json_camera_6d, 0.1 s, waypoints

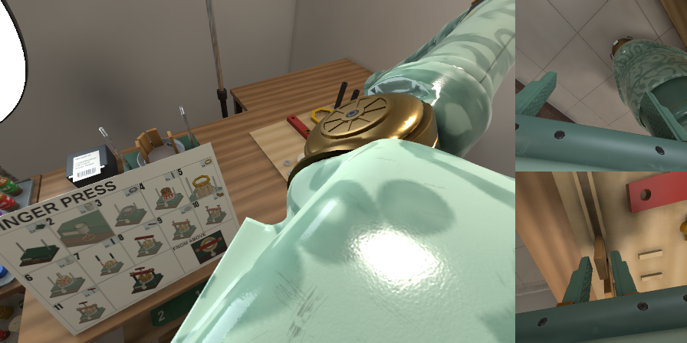R 338 -94 733, 0 63 77, -46 -68 56, 26. L -243 652 275, 1 63 77, 45 -69 56, 110. Base. Head -63 51. Camera 1408, 0 -63 -77
{"right": {"position": [0.338, -0.094, 0.733], "rotation": [-0.885, 0.360, -0.294, -0.465, -0.685, 0.561], "gripper": 0.026}, "left": {"position": [-0.243, 0.652, 0.275], "rotation": [-0.891, -0.347, 0.293, 0.454, -0.691, 0.562], "gripper": 0.110}, "base": [0.000, 0.000, 0.000], "head": [-1.098, 0.883]}

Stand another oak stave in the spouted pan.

{"right": {"position": [0.338, -0.094, 0.733], "rotation": [-0.881, 0.367, -0.299, -0.473, -0.683, 0.557], "gripper": 0.000}, "left": {"position": [-0.244, 0.652, 0.274], "rotation": [-0.891, -0.351, 0.289, 0.455, -0.688, 0.566], "gripper": 0.110}, "base": [0.000, 0.000, 0.000], "head": [-1.091, 0.882]}
